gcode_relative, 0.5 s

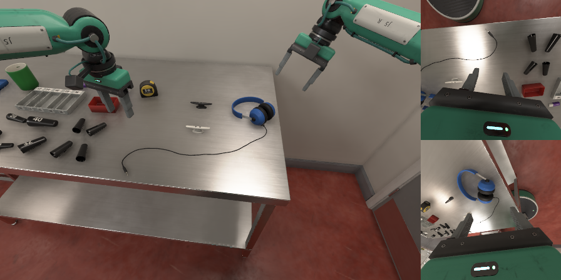R 723 -251 1039, -11 36 -92, -49 -83 -27, 88. L 579 260 1026, 0 0 -100, 36 93 0, 55. Camera 135 1 1400, 67 1 -74, 1 -100 0

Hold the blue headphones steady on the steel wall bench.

T1 G91 G1 X20.3 Y7.9 Z-39.0 A5.8 B3.7 C-8.5 S88.0
T2 G91 G1 X-22.9 Y9.3 Z-39.0 A0.0 B0.0 C48.3 S54.9
